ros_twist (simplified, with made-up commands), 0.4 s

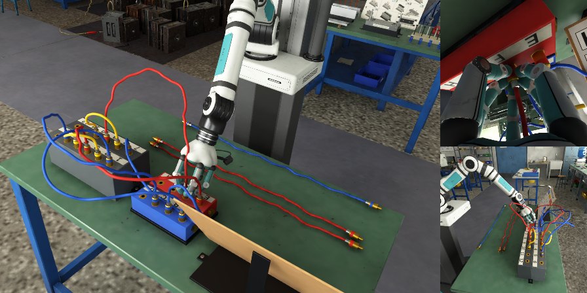R 760 180 83, 53 -2 -85, 84 11 53, 13, tips 0 -18 143, 14 -3 146, 9 10 144, -8 9 145, -13 -3 146. Base. Camera 1390 678 798, -70 -44 -57, -57 82 6

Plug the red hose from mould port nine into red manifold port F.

twist: {linear: {x: -0.001, y: 0.001, z: 0.002}, angular: {x: 0.00, y: 0.00, z: 0.00}}
gripper: {position: 0.002}
thumb: {thumb_x: 0.000, thumb_y: -0.029, thumb_z: 0.022}
index: {index_x: 0.049, index_y: -0.015, index_z: 0.048}
middle: {middle_x: 0.027, middle_y: 0.038, middle_z: 0.043}
ring: {ring_x: -0.029, ring_y: 0.038, ring_z: 0.046}
little: {little_x: -0.050, little_y: -0.017, little_z: 0.048}
cmd_vel: {linear: {x: 0.000, y: 0.000}, angular: {z: 0.000}}
